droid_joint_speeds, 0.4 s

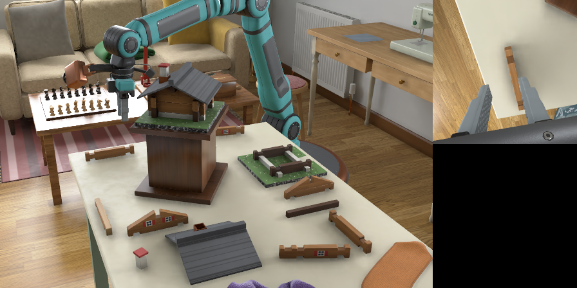R joints 25 17 84 -1 76 23, 767 -335 129, 4 -4 -100, 74 67 0, 36. Base. Camera 2043 438 713, -85 -31 -42, -35 94 0

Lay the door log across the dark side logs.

[0.03, 0.18, -0.04, 0.05, -0.06, -0.04, 0.67, 0.000, 0.000, 0.000]
